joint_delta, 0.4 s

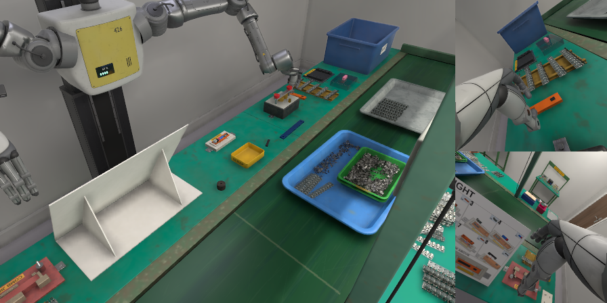R joints 9 134 -28 129 90 -20 43, 493 -500 1050, 0 0 -100, 100 0 0, 104, tips 9 -10 133, 25 112 135, 7 113 135, -11 113 131. L joints 57 89 -99 96 52 -68 140, 502 730 793, 6 8 -100, 14 -99 -7, 15, tips 16 -29 122, 18 -73 124, 7 -47 80, -11 -44 71. Torso joints 666. Base. Camera 1193 -588 1552, -51 59 -62, 76 65 0

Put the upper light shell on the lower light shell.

R501501499501500501500500 L487462502455500510502500t500500500i499500500m500500499r500500500
